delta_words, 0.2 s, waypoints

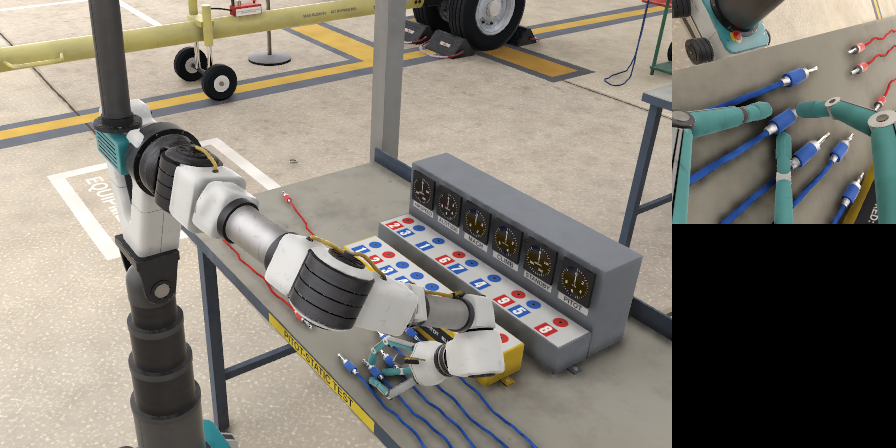R 95 1001 1161, -55 62 56, 40 -39 83, 27, tips 0 -20 200, 17 10 199, -17 10 200. Base. Camera 1020, 0 49 87, 100 -1 0

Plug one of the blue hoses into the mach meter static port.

R right 1 down 1 tipaway 0 open 1t500500500i500500500m500500500 B500500500
